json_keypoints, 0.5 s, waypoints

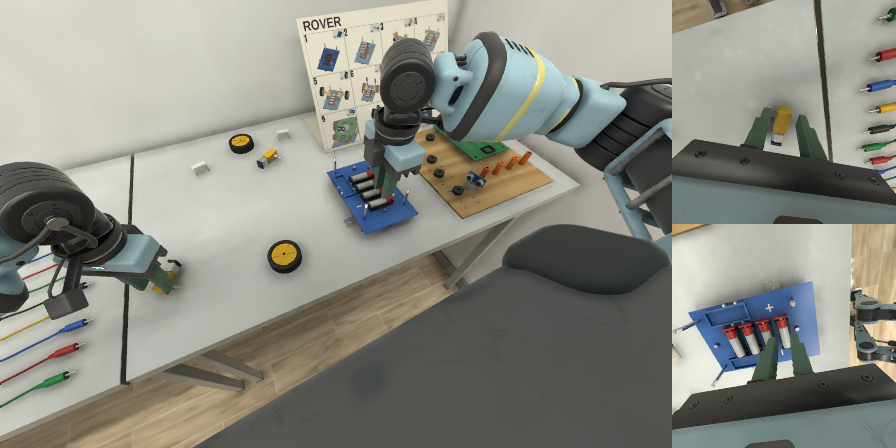R 481 -283 837, 0 -1 -100, -100 6 0, 19. L 510 165 787, -1 1 -100, 50 86 0, 36. Base. Camera 209 -34 1199, 52 -27 -81, -46 -89 0
{"right": {"points": [481.1, -281.5, 956.6, 500.4, -283.6, 836.7, 461.9, -281.4, 836.6]}, "left": {"points": [510.5, 164.3, 907.4, 523.6, 189.5, 787.5, 495.4, 141.3, 787.3]}, "base": [0.0, 0.0, 0.000]}

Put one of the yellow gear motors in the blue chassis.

{"right": {"points": [480.9, -282.3, 956.6, 500.4, -283.7, 836.7, 461.9, -281.5, 836.6]}, "left": {"points": [511.4, 164.3, 899.7, 524.6, 189.6, 779.9, 496.4, 141.4, 779.6]}, "base": [0.0, 0.1, 0.000]}
